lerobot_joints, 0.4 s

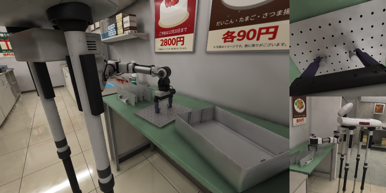R joints -35 92 93 126 -90 -86 17, 585 -185 26, 0 0 -100, -95 30 0, 110. Torso joints 631. Base. Camera -109 -502 376, 79 52 -33, 54 -84 -4
{"j1.pos": -34.6, "j2.pos": 92.3, "j3.pos": 93.2, "j4.pos": 125.6, "j5.pos": -90.2, "j6.pos": -86.0, "j7.pos": 16.7, "grip.pos": 100, "t1.pos": 631.1, "forward.pos": 0.0, "left.pos": 0.0, "turn_left.pos": 0.0}

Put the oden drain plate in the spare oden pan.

{"j1.pos": -34.4, "j2.pos": 92.4, "j3.pos": 93.4, "j4.pos": 125.8, "j5.pos": -89.7, "j6.pos": -86.0, "j7.pos": 16.2, "grip.pos": 64, "t1.pos": 631.1, "forward.pos": -0.1, "left.pos": 0.1, "turn_left.pos": 0.0}
